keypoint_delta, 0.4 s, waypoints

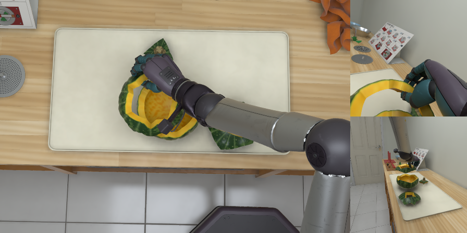R -89 1266 320, -49 86 16, -51 -44 74, 15, tips 15 29 124, 21 59 125, 4 59 125, -12 56 122, -28 56 109. Base. Camera 1425, 0 99 17, 100 0 0

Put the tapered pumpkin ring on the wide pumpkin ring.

R529518507494497481502511453t505530488i499485494m501495498r500497499l500501500
